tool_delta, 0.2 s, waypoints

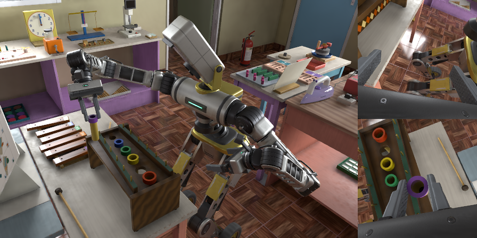R -281 531 839, 29 78 -55, -88 0 -47, 31. L 170 651 774, -61 52 60, 69 -3 72, 110. Base. Camera 1599, 2 53 85, 100 -4 0

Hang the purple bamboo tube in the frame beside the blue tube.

R475459480498500502469 L500500500 B500500500
